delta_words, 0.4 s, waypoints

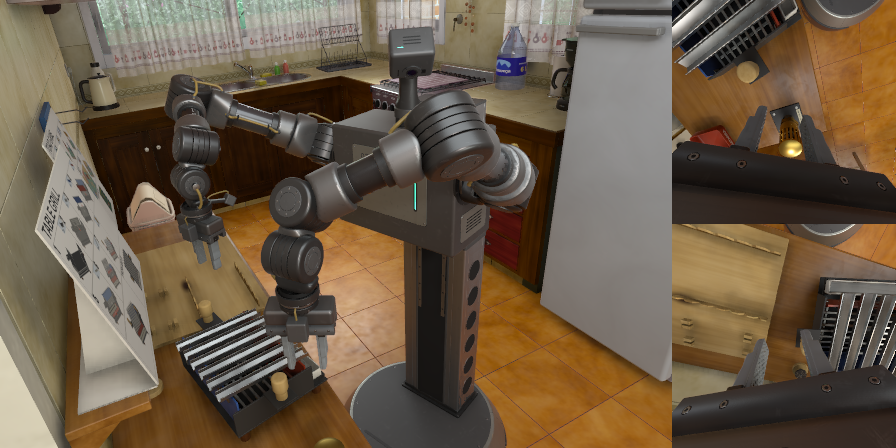R -351 568 969, -1 100 1, 82 1 -58, 43. L -95 571 615, 0 100 0, 100 0 -9, 43. Base. Camera 785, -4 45 89, 100 8 0

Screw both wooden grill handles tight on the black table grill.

done
